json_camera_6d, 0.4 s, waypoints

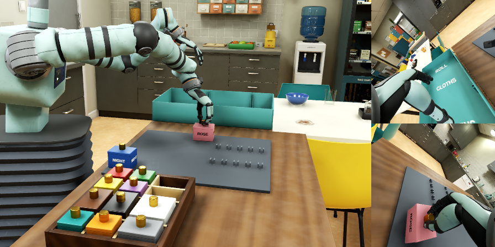R 64 -8 1306, -2 96 28, 64 23 -73, 10, tips 11 27 105, 17 51 106, 4 48 105. L 13 -249 1537, -2 96 28, -99 2 -12, 81, tips 13 10 103, 18 -89 104, 3 -90 105. Base. Camera 438, 1 -96 -28
{"right": {"position": [0.064, -0.008, 1.306], "rotation": [0.766, -0.170, 0.619, 0.642, 0.226, -0.733], "gripper": 0.010, "thumb": [0.011, 0.027, 0.105], "index": [0.017, 0.051, 0.106], "middle": [0.004, 0.048, 0.105]}, "left": {"position": [0.013, -0.249, 1.537], "rotation": [0.124, 0.283, -0.951, -0.992, 0.020, -0.124], "gripper": 0.081, "thumb": [0.013, 0.010, 0.103], "index": [0.018, -0.089, 0.104], "middle": [0.003, -0.090, 0.105]}, "base": [0.000, 0.000, 0.000]}

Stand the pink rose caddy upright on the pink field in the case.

{"right": {"position": [0.064, -0.010, 1.306], "rotation": [0.768, -0.175, 0.616, 0.640, 0.227, -0.734], "gripper": 0.012, "thumb": [0.011, 0.026, 0.105], "index": [0.017, 0.052, 0.106], "middle": [0.004, 0.049, 0.105]}, "left": {"position": [0.013, -0.249, 1.537], "rotation": [0.125, 0.284, -0.951, -0.992, 0.021, -0.124], "gripper": 0.081, "thumb": [0.013, 0.010, 0.103], "index": [0.018, -0.089, 0.104], "middle": [0.003, -0.090, 0.105]}, "base": [0.000, 0.001, 0.000]}
